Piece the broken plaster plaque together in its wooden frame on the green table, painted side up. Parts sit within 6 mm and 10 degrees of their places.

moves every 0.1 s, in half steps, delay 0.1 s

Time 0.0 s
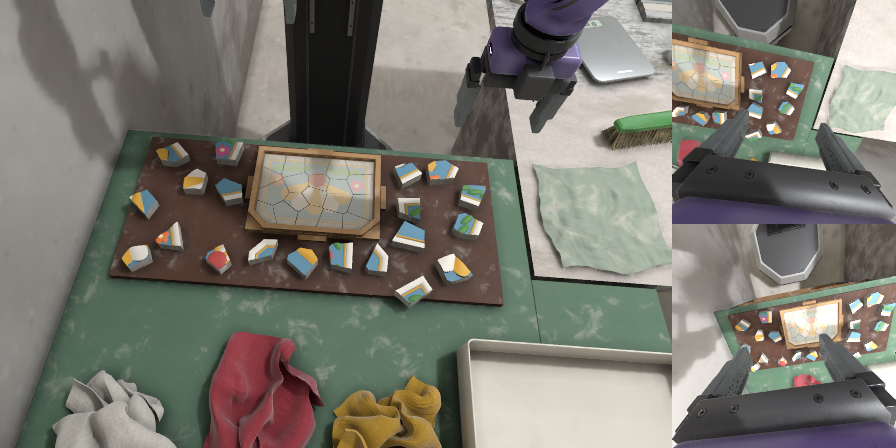C561 R479598380500600500600500494094e430490422 L563618356500600500600500494094e568495404

hold
R500506500 L500506500
R500518500e500518500 L500518500e500518500
R500538500e500536500 L500538500e500536500
R500556500e501552498 L500556500e500554497
R500564500e503558497 L500564500e499560494
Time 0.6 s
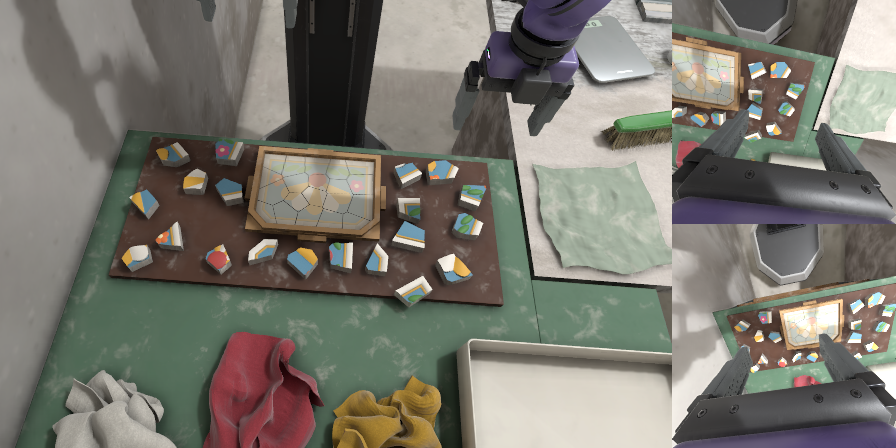C561 R479601380500600500600500494094e431492422 L563621356500600500600500494094e568497403

R500562500e503558497 L500562500e499560494
R500560500e501556498 L500560500e500558497
R500550500e497554503 L500550500e500554503
R499536502e494548508 L500536500e501542508
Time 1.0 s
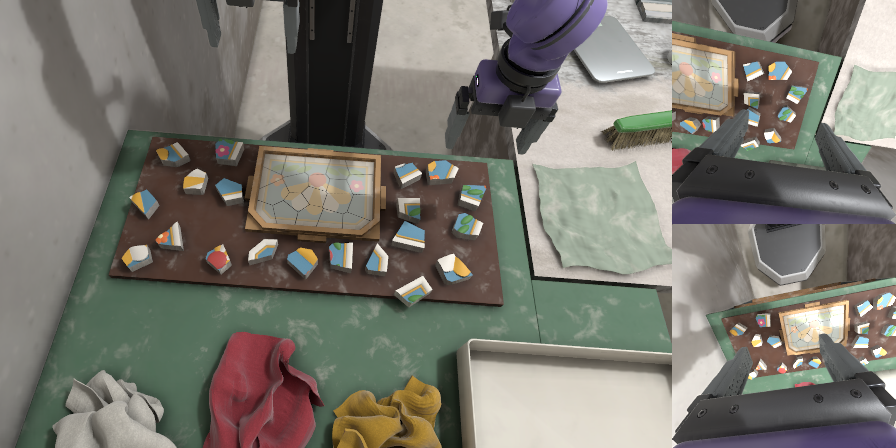C561 R479611380500600500600500494094e431501421 L563631356500600500600500494094e568507402

R500518500
hold
hold
hold
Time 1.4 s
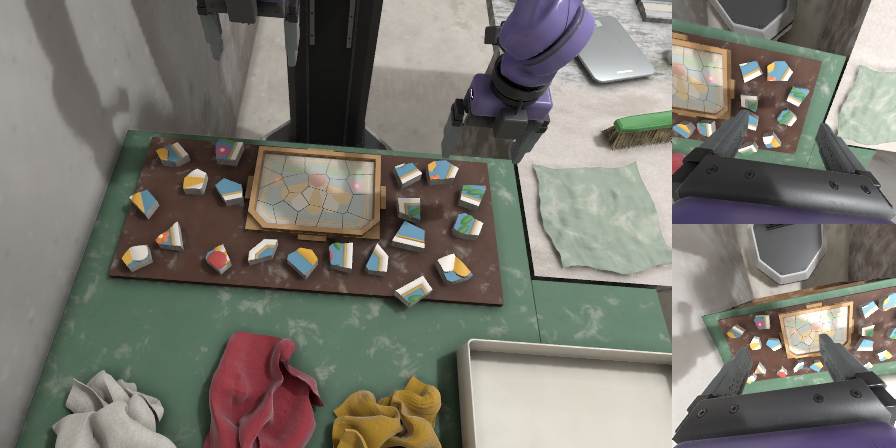C561 R479616380500600500600500494094e430507422 L563636356500600500600500494094e568512404

hold
R506510489500500500460 L502506501500492500460
R513520477500500500460 L504512501500480500460
R527540458500500500460 L507522501500460500463
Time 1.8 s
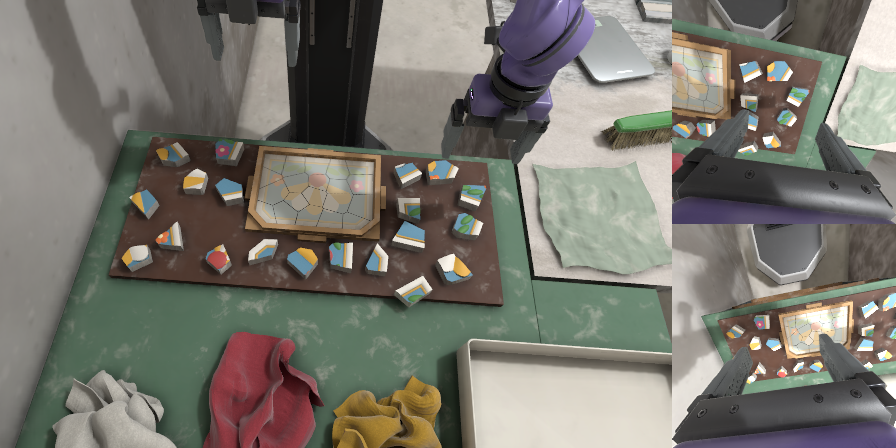C561 R479616380500600500600500494094e430507422 L563636356500600500600500495089e568512403

R539556436500500500482 L510532500500444500500
R553574417 L513542500500428500500
R560586402 L516550500500416500500
R565594395 L517554501500408500500
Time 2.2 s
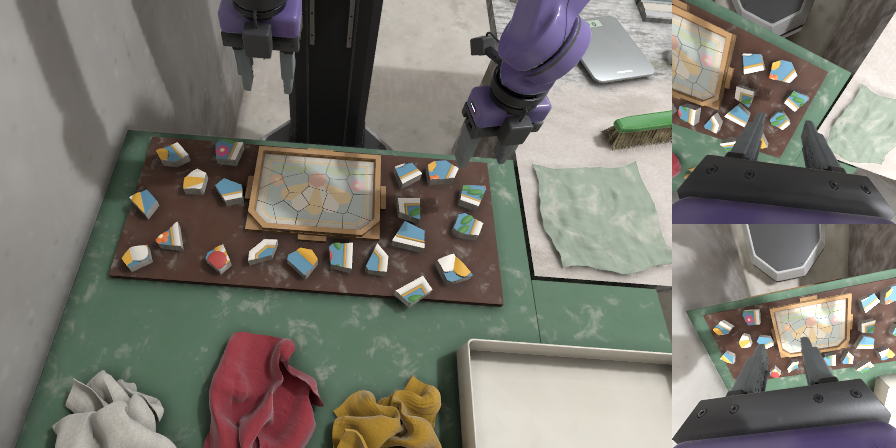C561 R485624371500600500600500494046e438512411 L564640356500600500598500522052e565514400

R566596394e568598401 L517554504500406500500
R567596392 L517554504500406500500
R567596392 L517554504500406500500
R566598391 L516554503500404500500
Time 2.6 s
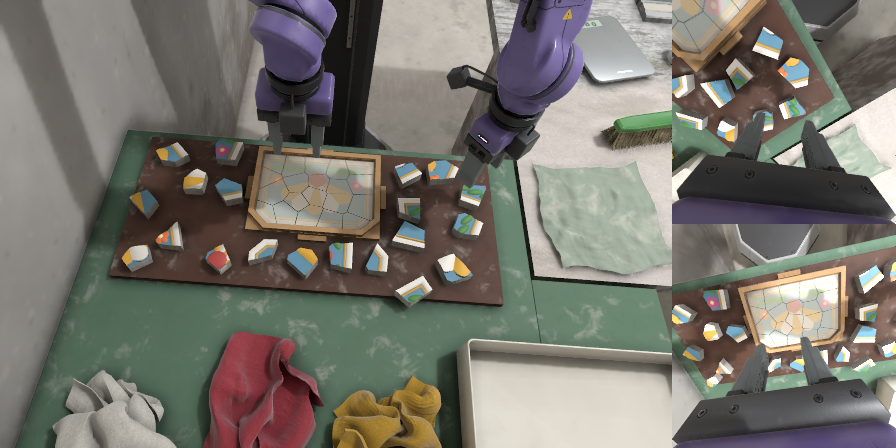C561 R497641352499600501600501494046e453532392 L567650356500600500569500573052e561521393

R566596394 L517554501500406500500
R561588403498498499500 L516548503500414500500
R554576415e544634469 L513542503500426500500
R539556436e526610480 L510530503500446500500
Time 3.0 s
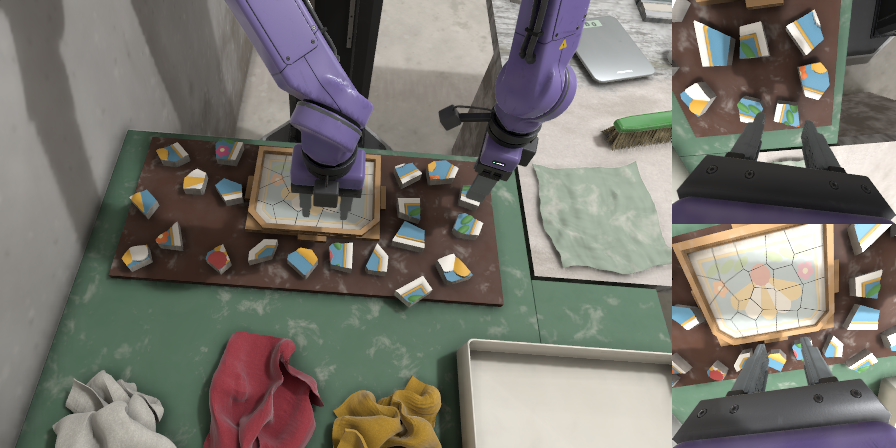C561 R507655337500600501600501494046e461548385 L570658357500600500528500596052e559526389

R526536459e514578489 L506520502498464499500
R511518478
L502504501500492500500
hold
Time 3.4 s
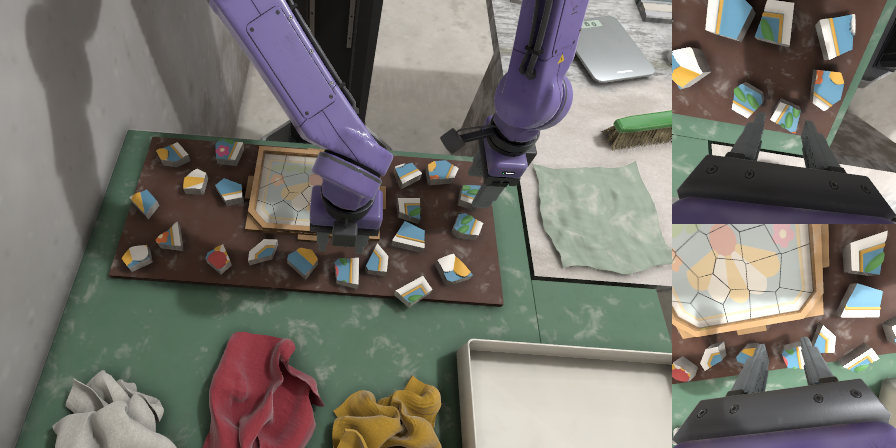C561 R512662329500600501600500495046e465564382 L571662357500600500503500600052e559529386

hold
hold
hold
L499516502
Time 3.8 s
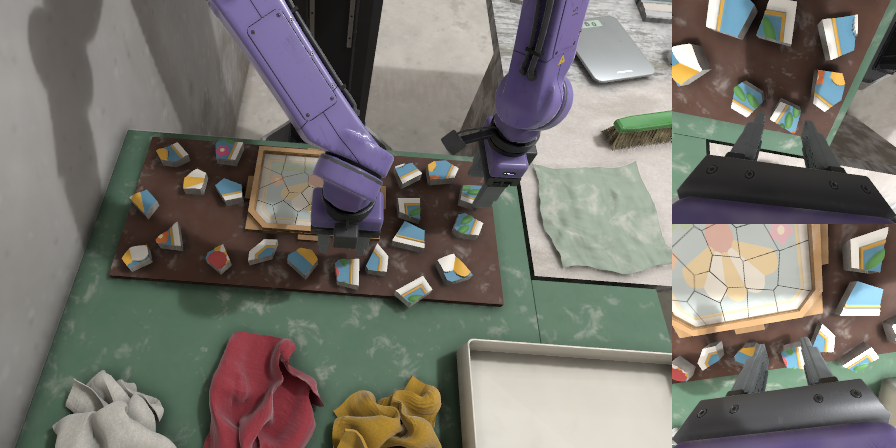C561 R512662328500600500600500495046e465564382 L571663357500600500502500600052e559530386

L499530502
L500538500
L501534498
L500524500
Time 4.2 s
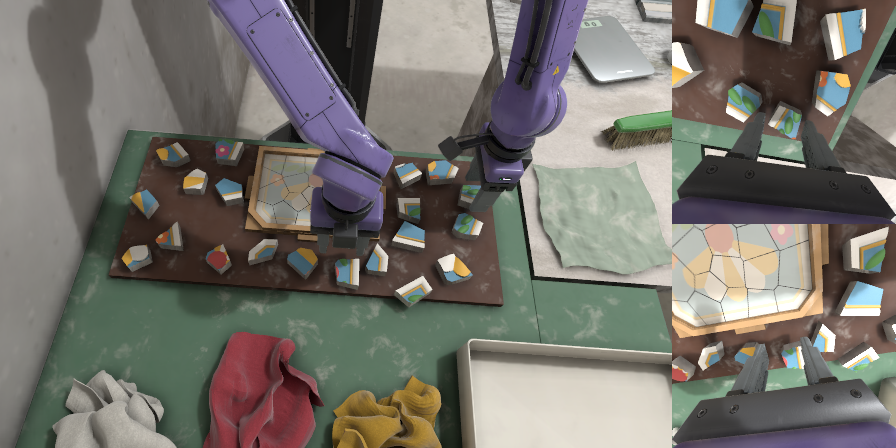C561 R512662328500600500600500495046e465564382 L571667357500600500502500600052e560532384

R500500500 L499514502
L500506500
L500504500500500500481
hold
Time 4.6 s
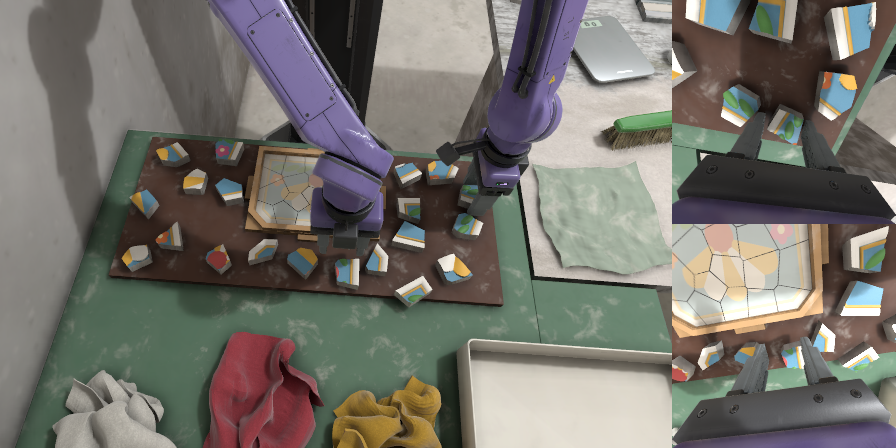C561 R512662328500600500600500495046e465564382 L571669357500600500502500600052e561535382

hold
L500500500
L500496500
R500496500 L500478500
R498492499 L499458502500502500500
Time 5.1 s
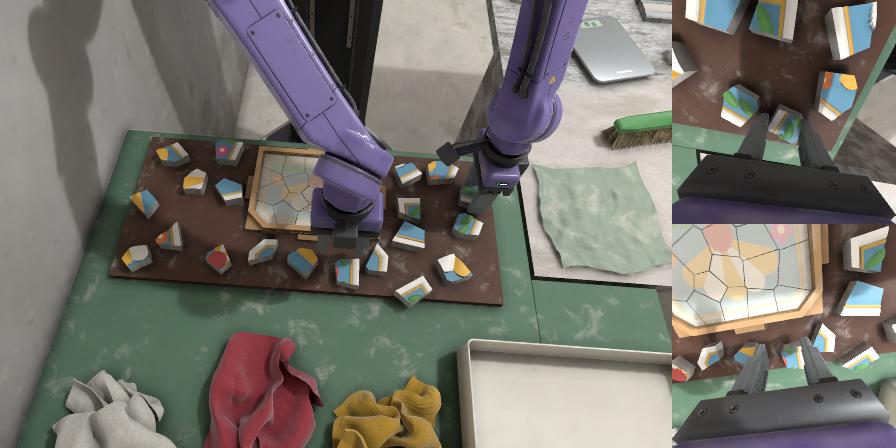C561 R512662328500600500600500495046e465564382 L571669357500600500502500600042e561535382

R489490501500504500500 L487444503498512499500
R476490504500508500500 L474444507498528499500
R455490504500512500500 L447458511500552500500
R437488505500518500500 L425474516500576500500
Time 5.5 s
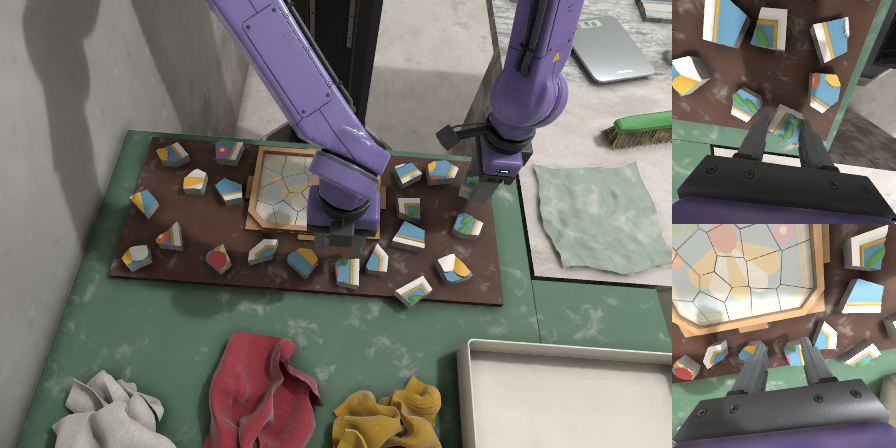C561 R510661328500600500600500492046e464562382 L569661357500600499511501599042e558529386

R415486506500524500500 L400488519500600500500
R403486508500528500500 L384494524500616500500
R394484509500530500500e431450505 L375498527500624500500
R392484509500530500500 L372498527502628501500
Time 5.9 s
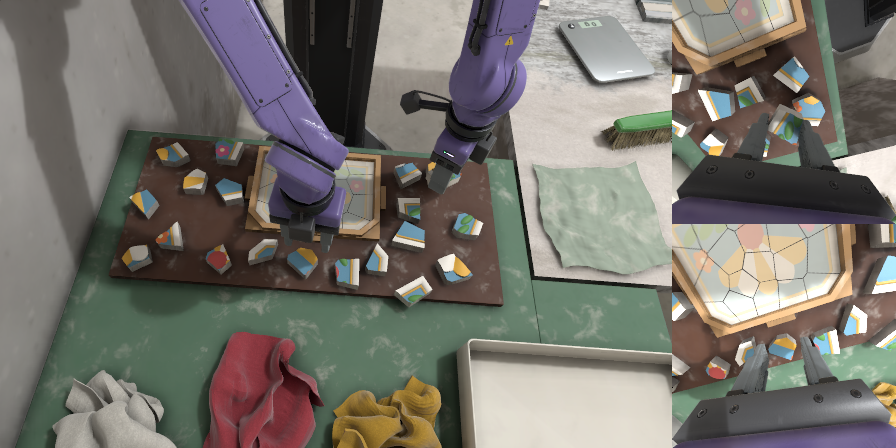C561 R497659329500600500598500479046e456555382 L553659360500600500562500578042e552526391

R392484509500530500500 L370500526502630501500
R394484509500530500500 L373500525502628501500e460506514
R403486508500528500500 L384500524500618500500e475506505
R416488508502524501500 L399498523500602500500e488508498
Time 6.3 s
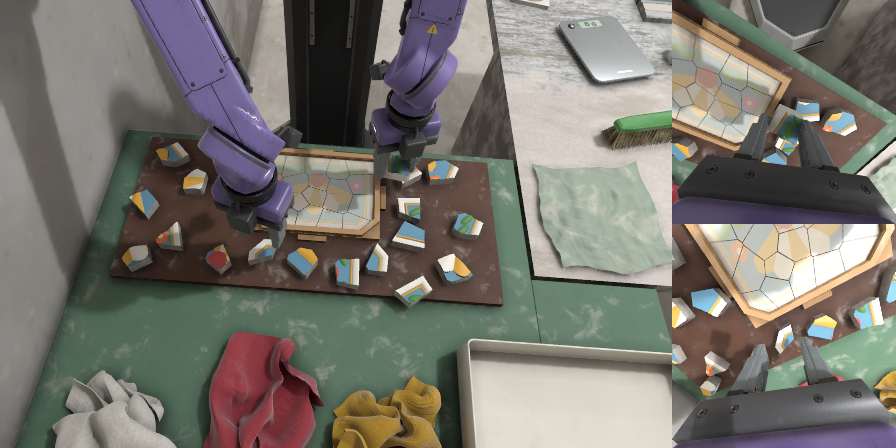C561 R479656330500600500593499463046e445547383 L532659364500600500599500517042e543526394

R438490506502518501500 L425498516499574502500e498508493
R458494504502512501500 L451500509500550503500
L475500503
L490500502500512500500
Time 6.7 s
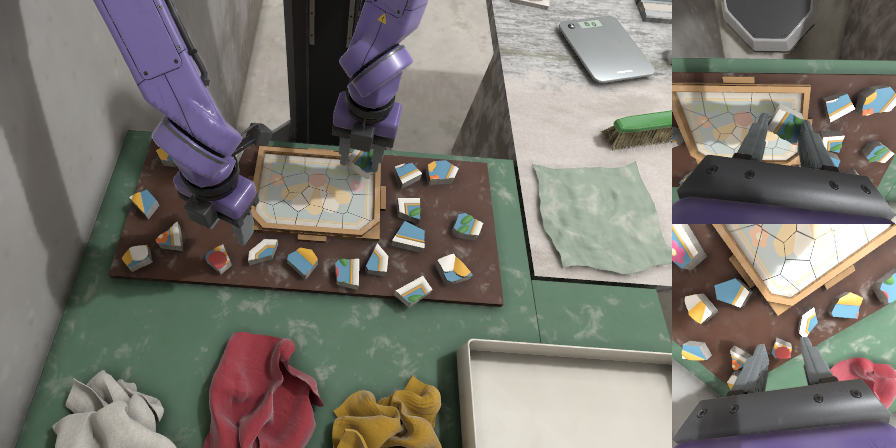C561 R469655331500600500589500454046e439543385 L520659367500600500597500475042e542527394

hold
hold
hold
hold
